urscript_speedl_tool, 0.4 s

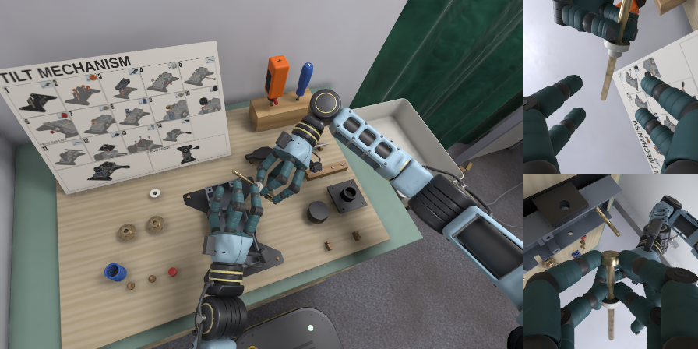R 72 541 253, -52 39 -76, 46 -62 -63, 12, tips 19 -15 130, 19 14 130, -19 9 131, -19 -10 131. L 3 497 230, 7 -17 98, -49 85 18, 54, tips 19 36 131, 19 -34 131, -19 -34 131, -19 34 131. Base. Camera 692, 9 87 48, 99 -11 0

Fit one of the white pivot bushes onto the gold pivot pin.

speedl(in_tool([0.150, -0.014, -0.008, 0.91, 1.18, -0.12]), a=5) # right
rq_move(255) # right
set_thumb([0.000, 0.000, 0.000]) # right
set_index([0.000, 0.000, 0.000]) # right
set_middle([0.000, 0.000, 0.000]) # right
set_ring([0.000, 0.000, 0.000]) # right
speedl(in_tool([-0.020, 0.042, -0.014, -0.46, 0.38, -1.40]), a=5) # left
rq_move(119) # left
set_thumb([0.000, 0.000, 0.000]) # left
set_index([0.000, 0.000, 0.000]) # left
set_middle([0.000, 0.000, 0.000]) # left
set_ring([0.000, 0.000, 0.000]) # left
set_base([0.000, 0.000, 0.000])
